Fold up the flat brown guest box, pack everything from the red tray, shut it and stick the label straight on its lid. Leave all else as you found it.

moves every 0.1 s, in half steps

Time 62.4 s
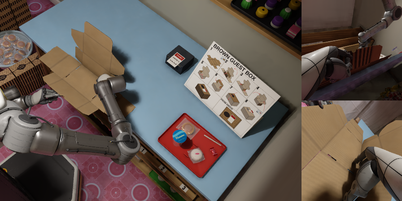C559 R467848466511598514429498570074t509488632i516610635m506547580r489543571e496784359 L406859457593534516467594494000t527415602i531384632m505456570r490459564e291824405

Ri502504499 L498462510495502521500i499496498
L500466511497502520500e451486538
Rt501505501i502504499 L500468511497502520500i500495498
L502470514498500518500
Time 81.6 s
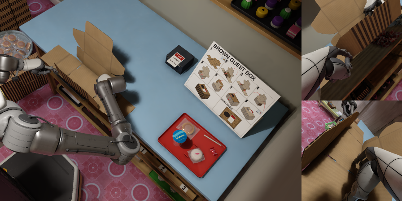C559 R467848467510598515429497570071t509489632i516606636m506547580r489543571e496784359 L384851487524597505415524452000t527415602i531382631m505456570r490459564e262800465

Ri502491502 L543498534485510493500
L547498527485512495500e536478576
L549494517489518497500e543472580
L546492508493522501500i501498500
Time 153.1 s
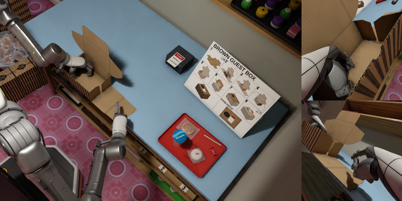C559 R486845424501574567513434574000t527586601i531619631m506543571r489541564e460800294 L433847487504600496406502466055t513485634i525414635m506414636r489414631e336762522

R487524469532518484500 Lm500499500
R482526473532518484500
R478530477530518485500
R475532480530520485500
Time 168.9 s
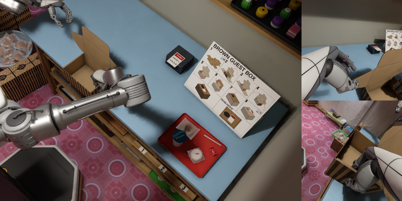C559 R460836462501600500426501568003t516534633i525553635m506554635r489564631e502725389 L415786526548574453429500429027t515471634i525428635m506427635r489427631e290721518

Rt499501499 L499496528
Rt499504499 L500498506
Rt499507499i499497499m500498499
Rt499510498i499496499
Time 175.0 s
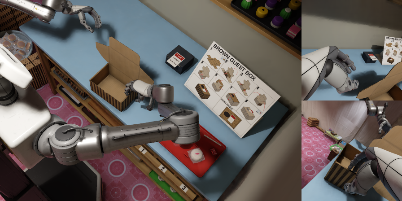C559 R503825444476596512424474560039t514523634i525579636m507578634r489579632e546730358 L452785518552571452433500426027t515471634i525428635m506427635r489427631e326722505

hold
hold
Rm499501502
hold
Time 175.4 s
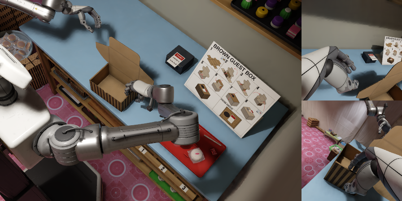C559 R503825444476596513424473559039t514523634i525579636m507579634r489579632e546730358 L452785518552571452433500426027t515471634i525428635m506427635r489427631e326722506

hold
R502496496t500499500i500501500m500502503r500501500
R502478496t499496500i500505500m500506503r500505500
R499454499t499492500i500508500m500511502r500508500
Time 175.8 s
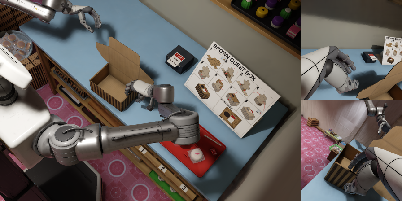C559 R503823444476596512424474560043t514522634i525580636m506581637r489581632e546729358 L452786518552571452433500426027t515471634i525428635m506427635r489427631e326722505

R502438496499502499500t498490500i500510500m500510499r500510500
R516456482497514500500t498489499i500510499m500509498r500511500
R532482467494528500500t498489500i500510500m500509499r500511500
R541498459494534500500t498489499i500511500m500510499r500511500
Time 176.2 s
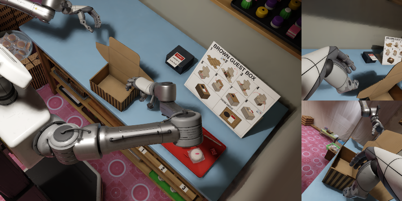C559 R506815441478597512431476568068t512509634i525593635m506594636r489594632e547721351 L452785518552571452433500426027t515471634i525428635m506427635r489427631e326722505

R544500459494536497500t498490500i500509500m500509500r500509500
R544500462494536497500t499494500i500506500
R541498462493534498500
R539498463493534498500
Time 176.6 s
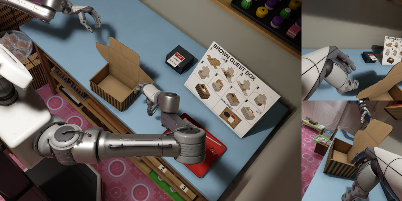C559 R516815433483598513451480585087t510499634i525603635m506602636r489603632e547720337 L452785518552571452433500426027t515471634i525428635m506427635r489427631e326722505

R539498463494536497500
R541500462494536497500
R541500462494534497500
R541500462493534498500
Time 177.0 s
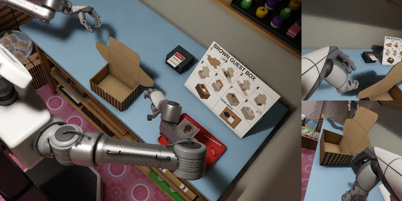C559 R525815425488598512475485596087t510499634i525603636m506602636r489603632e546719325 L452785518552571452433500426027t515471634i525428635m506427635r489427631e326722505

R541498462494536497500
R539498463494536497500
R539498463494536497500
R542498463494534497500
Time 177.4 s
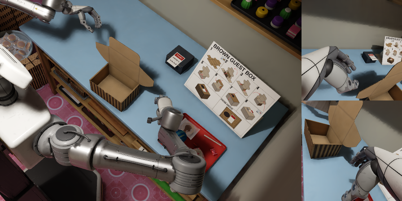C559 R534815417492599511501489599087t510499634i525603636m506602636r489603632e544719314 L452785518552571452433500426027t515471634i525428635m506427635r489427631e326722505

R542500463493534498500
R541500465493536498500
R539498463494536497500
R539498463494536497500
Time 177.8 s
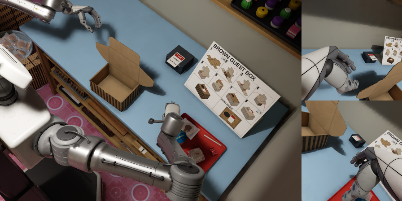C559 R544815409495600508527494596087t510499634i525603636m506602636r489603632e541719307 L452785518552571452433500426027t515471634i525428635m506427635r489427631e326722506

R539498463494534497500
R541500462493534498500
R541500465493534498500
R538500467493532496500
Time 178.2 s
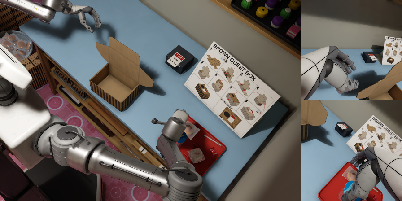C559 R553815402498600504551498586087t510499634i525603636m506602636r489603632e539718303 L452785518552571452433500426027t515471634i525428635m506427635r489427631e326722506

R533498471494530497500
R528498474496526498500
R522498479496520498500
R513498488497510497500
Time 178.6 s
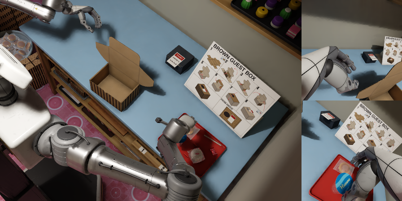C559 R560815396499600501566500575087t510499634i525603636m506602636r489603632e539717301 L452785518552571452433500426027t515471634i525428635m506427635r489427631e326722506

R504498496499504499500
hold
hold
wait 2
R497498497
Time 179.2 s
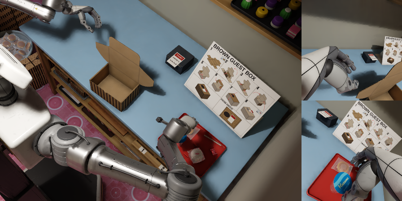C559 R560815396500600500567500574087t510499634i525603636m506602636r489603632e539717301 L452785518552571452433500426027t515471634i525428635m506427635r489427631e326722506

hold
hold
hold
R494532500503500497500
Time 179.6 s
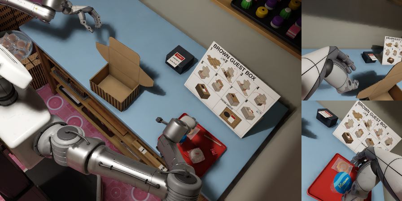C559 R560816396500600500567500574087t510499634i525603636m506603636r489603632e539717301 L452785518552571452433500426027t515471634i525428635m506427635r489427631e326722506

R490564501506500495500e515546522
R490572498e515548522
R496558498e512538519
R497542497
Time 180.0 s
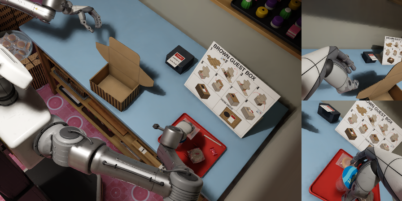C559 R559830396502600502567497574087t510499634i525603636m506603636r489603632e541726305 L453785518552571453433500426027t515471634i525428635m506427635r489427631e326722506

R496528498
R497514497
R499504499
hold
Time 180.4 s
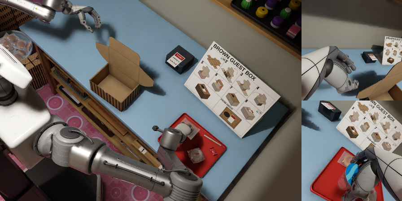C559 R559833396502600503567497574087t510499634i525603636m506603636r489603632e542729305 L452785518552571452433500426027t515471634i525428635m506427635r489427631e326722506

hold
Ri500499500m500499500r500499500
Rt501503500i500495500m500496500r500496500
hold
Rt501503500i500496500m500495500r500496500
Rt501503500i500495500m500495500r500496500
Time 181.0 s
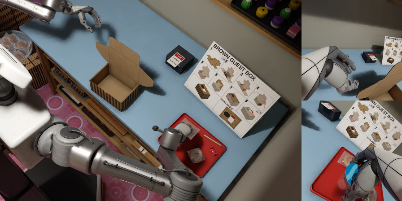C559 R559833396502600503567497574080t511502634i525598636m506598636r489599632e542729305 L452785518552571452433500426027t515471634i525428635m506427635r489427631e326722506

Rt501503500m500495500r500496500
Rt501503500i500495500m500495500r500496500
Rt501503500i500495500m500495500r500496500
Rt501504500i500495500m500495500r500496500
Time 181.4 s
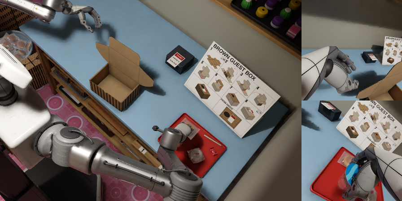C559 R559833396502600503567497574069t511506634i525592636m506592636r489594632e542729305 L452785518552571452433500426027t515471634i525428635m506427635r489427631e326722506

Rt501504500i500495500m500495500r500495500
Rt501504500i500495500m500495500r500495500
Rt501504500i500495500m500495500r500495500
Rt501504500i500495500m500494500r500495500
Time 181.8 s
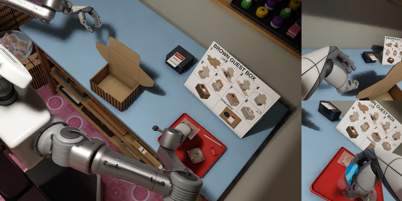C559 R559833396502600503567497574059t512511634i525585636m506586636r489588632e542729305 L452785518552571452433500426027t515471634i525428635m506427635r489427631e326722506

Rt501505500i500495500m500500499r500495500
Rt501505500i500495500r500495500
Rt500499500i500495500r500495500
Rt500503500i500498500m500498500r500495500
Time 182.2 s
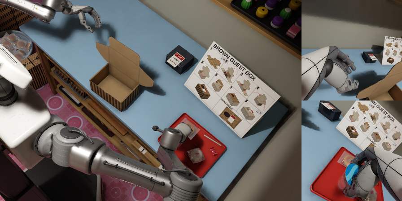C559 R559833396502600503567497574054t512513634i525581636m506586635r489582632e542729305 L452785518552571452433500426027t515471634i525428635m506427635r489427631e326722506

Rt501510499i499495499m500496500
Rt501518498i499492498m500495499
Rt501519497i499491498m500495499
R499496499t501519497i499490498m500494499r500496499
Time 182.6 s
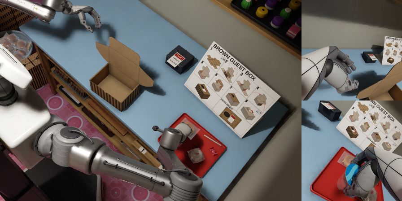C559 R559833396502600503567497574051t513515634i525580635m506584635r489579632e542729305 L452785518552571452433500426027t515471634i525428635m506427635r489427631e326722506

R499488499t501519497
R499480499t501518498m500493499
R497470500t501518498
R497458500t501518498
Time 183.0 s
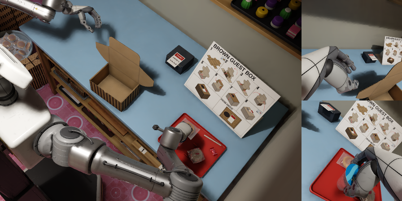C559 R559830396502600503567497574051t513515634i525580635m506584635r489578631e541727304 L453785518552571452433500426027t515471634i525428635m506427635r489427631e326722506

R499448499t501519497m500494499
R499448499t501519497
R499466499t501519497
R497486500t501519497
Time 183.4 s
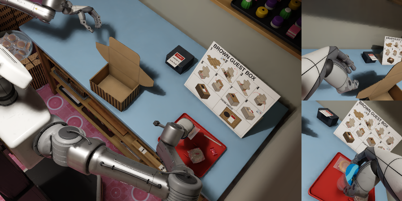C559 R559821396502600503567497574051t513515634i525580635m506584635r489578631e539721302 L452785518552571452433500426027t515471634i525428635m506427635r489427631e326722506

Rt501519498
Rt501519498
R494496503t501519498
R468486524499494501500t501519497
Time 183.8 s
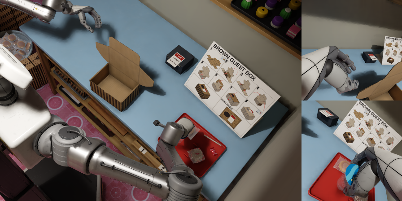C559 R559820396502600503567497574051t513515634i525580635m506584635r489578631e540721302 L453785518552571452433500426027t515471634i525428635m506427635r489427631e326722506

R439476552496490504500t501519497e517490544
R424472565494488505500t501519497e521490560
R423472567496488507500t500519497e519492564
R423472567497488506500t500519497e519494564
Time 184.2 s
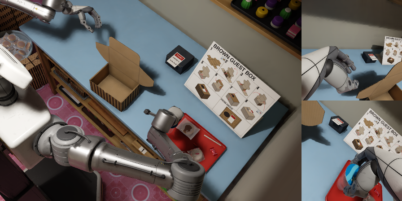C559 R545816408498600500561502579051t513515634i525580635m506584635r489578631e543720312 L452786518552571452433500426027t515471634i525428635m506427635r489427631e326722506

R423472564497488506500t500519497e516494576
R423474564498490504500t500519497e514496580
R424474565497490503500t500519498e513496584
R424474565497492503500t500519498e510496587
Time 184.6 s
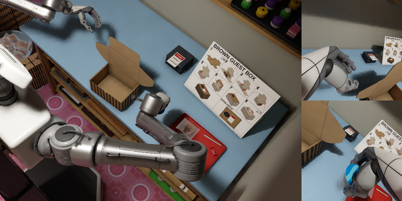C559 R529811422495600497555505583051t513515634i525580635m506584635r489578631e546719328 L452785518552571453433500426027t515471634i525428635m506427635r489427631e326722505

R421476565500492503500t500519497e506498588
R422480563501494501500t500519497e500500593
R422480563500496500500t500519497e495498600
R422482563500496500500t500519497e490500603
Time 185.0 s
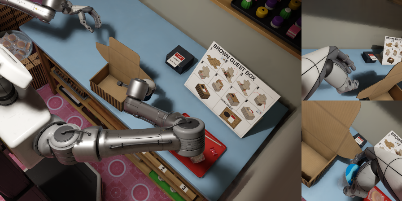C559 R512806437494600497551506586051t513515634i525580635m506584635r489578631e547718347 L452785518552571452433500426027t515471634i525428635m506427635r489427631e326722505

R420486564501496499500t500519497e487508600
R420490564503498497500t500519497e480512604
R419494560503500497500t500519497e473512605
R419496560504502496500t500519497e465514606
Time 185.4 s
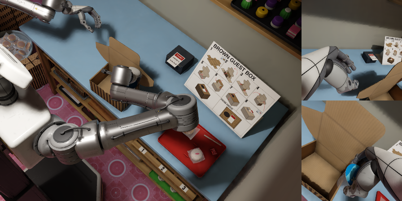C559 R495805451495600497550505586051t513515634i525580635m506584635r489578631e542720369 L452786518552571452433500426027t515471634i525428635m506427635r489427631e326722505

R419498560506504495500t500519497e458516608
R416500560506504495500t500519497e453518605
R417504558506504495500t500519497e442522601
R417508558507506493500t500519497e435522600
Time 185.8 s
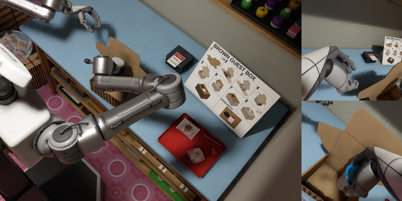C559 R478806464499600501553500585051t513515634i525580635m506584635r489578631e532723392 L452786518552571452433500426027t515471634i525428635m506427635r489427631e326722505

R423512556507506493500t500519497
R449540537506504495500t499519497
R478576515t499519497e474568530
R497584503503502500500t499519497e484566515
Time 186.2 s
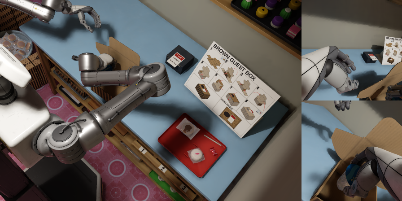C559 R466815474503600504555495583051t513515634i525580635m506584635r489578631e521733406 L452785518552571452433500426027t515471634i525428635m506427635r489427631e326722506

R503578497t499519497e491558505
R502566496t499519497
R500552497t499519497
R500538497t499519497
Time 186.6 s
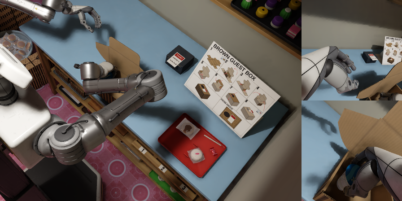C559 R466830474503600504556495583051t513515634i525580635m506584635r489578631e520744407 L452785518552571452433500426027t515471634i525428635m506427635r489427631e326722505

R503526497t499519497
R502512496t499519497
Rt499519497
R500498497t499519497
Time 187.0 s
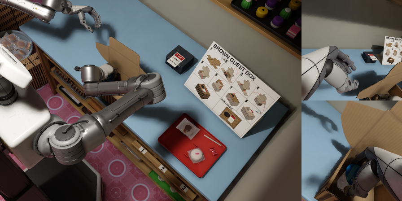C559 R467833474503600505556495583051t513515634i525580635m506584635r489578631e519747407 L452785518552571452433500426027t515471634i525428635m506427635r489427631e326722505

Rt499519497
Rt499519497
Rt499519497
R502498496t499519497
R504498496t499519497
Rt499519497
Rt499519497
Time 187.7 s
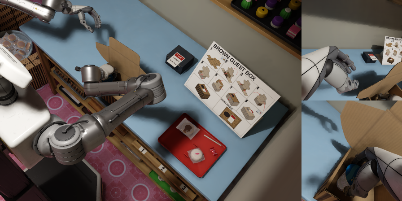C559 R467833474503600505556495583051t513515634i525580635m506584635r489578631e520747406 L452785518552571452433500426027t515471634i525428635m506427635r489427631e326722505

R500498497t499519497
Rt498519497
Rt499510499i500495499m500497499r500499500
Rt500501500i500499500m500499500r500499500
Rt500499500i500501500m500501500r500501500
hold
Rt500500499i500501500m500501500r500502500
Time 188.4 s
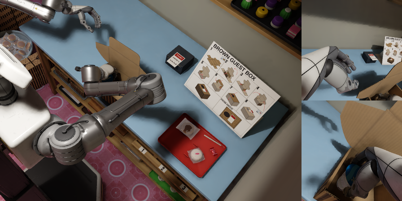C559 R467833474503600505556495583054t512513634i525581635m506585635r488580632e520747406 L452785518552571452433500426027t515471634i525428635m506427635r489427631e326722505

Rt500499500i500501500m500502500
Rt499496500i500506500m500505500r500505500
Rt499494500i499513500m500508500r500511500
Rt499493500i499513500m500509500r500514500
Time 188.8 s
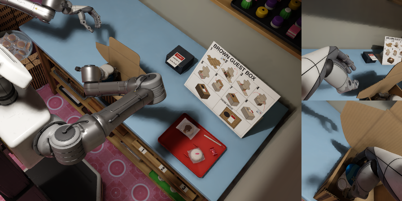C559 R467833474503600505556495583067t512508634i525591636m506592635r488588632e520747406 L452785518552571452433500426027t515471634i525428635m506427635r489427631e326722505

Rt499497500m500506500r500511500
hold
hold
R500494497
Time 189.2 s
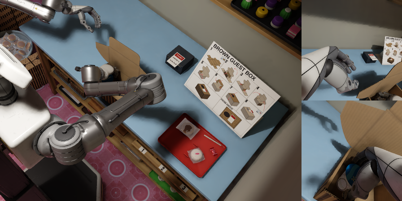C559 R467833474503600505556495583074t511506634i524596635m506596635r488596632e520747406 L452785518552571452433500426027t515471634i525428635m506427635r489427631e326722505

R499482496
R499470496e503472503
R499462496
R499454496
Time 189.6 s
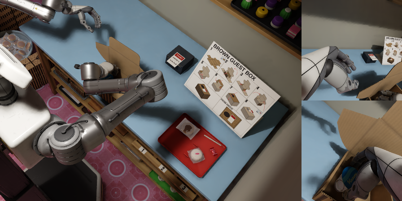C559 R467827473503600505556494583074t511506634i524596635m506596635r488596632e520743406 L452785518552571452433500426027t515471634i525428635m506427635r489427631e326722505

R497446494
R513452479
R543470452501500499500e540474457
R567486431503502497500e554480435
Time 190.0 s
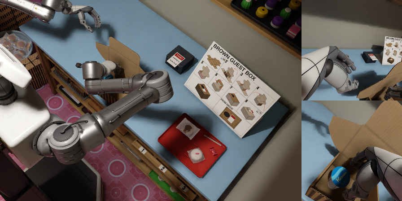C559 R472819467504600506556493582074t511506634i524596635m506596635r488596632e525736402 L452785518552571452433500426027t515471634i525428635m506427635r489427631e326722505

R577494427e556486425
R580496430500502500500e555486421
R580496433500504500500e552484415
R580496436e548486408
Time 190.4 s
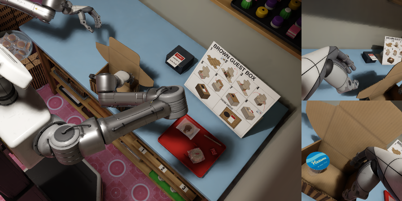C559 R490818453504600507558492581074t511506634i524596635m506596635r488596632e537733384 L452786518552571452433500426027t515471634i525428635m506427635r489427631e326722505

R583498439500502500500e543486402
R584500440499504501500e537484402
R587500441e530480401
R587500443501504501500e523480402
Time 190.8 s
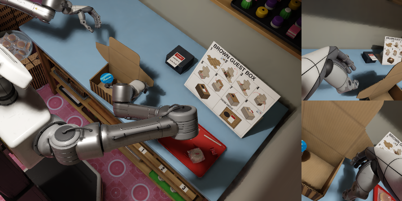C559 R508818441504600506560493580074t511506634i524596635m506596635r488596632e545729363 L452785518552571452433500426027t515471634i525428635m506427635r489427631e326722505

R588504445501504501500e514482407
R589504449499504501500
R591504453
R593506456499504501500e501482428
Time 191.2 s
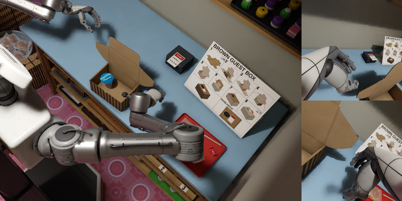C559 R527819430503600506561494579074t511506634i524596635m506596635r488596632e548725343 L452785518552571452433500426027t515471634i525428635m506427635r489427631e326722505

R595508461497504503500e498482442
R596506465497504503500e496484452
R596506468497504500500e497484459
R597506469497504500500
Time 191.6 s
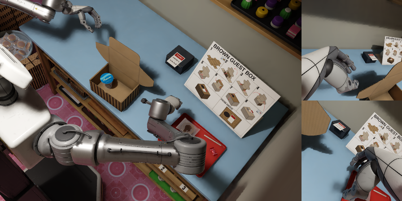C559 R548821423502600503564497577074t511506634i524596635m506596635r488596632e547721331 L452785518552571452433500426027t515471634i525428635m506427635r489427631e326722505

R596506471497504503500
R591506472
R584504473497502500500
R574502474497504500500e499490501
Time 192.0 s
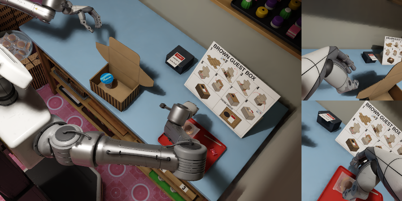C559 R567823417500600501565500576074t511506634i524596635m506596635r488596632e546720326 L452785518552571453433500426027t515471634i525428635m506427635r489427631e326722506

R563500479
R541500486
R517500492
hold
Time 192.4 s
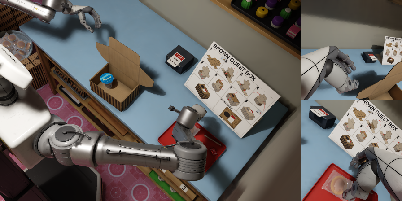C559 R575823415500600500566500575074t511506634i524596635m506596635r488596632e546719325 L452785518552571452433500426027t515471634i525428635m506427635r489427631e326722505

R499498499
hold
hold
hold
R497498500
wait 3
